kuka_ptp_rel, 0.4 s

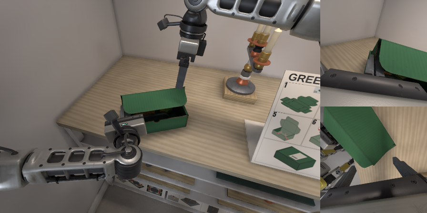R joints 100 38 -94 85 103 -90 -18, 498 -169 213, -3 11 -99, 90 -42 -8, 107. L joints 57 21 -100 110 -27 -96 101, 481 31 116, 99 3 -17, 4 -100 4, 2. Torso joints 468. Base. Head -12 46. Camera 118 -17 482, 68 -15 -72, -21 -98 0

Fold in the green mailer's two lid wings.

R: PTP_REL {A1 -5.75, A2 -19.28, A3 -1.59, A4 -22.84, A5 4.84, A6 -10.85, A7 -23.94}
R: GRIP(110.0)
L: PTP_REL {A1 0.07, A2 -0.09, A3 0.06, A4 0.07, A5 0.08, A6 -0.12, A7 -0.15}
L: GRIP(0.4)
SET_torso({t1 -0.8})
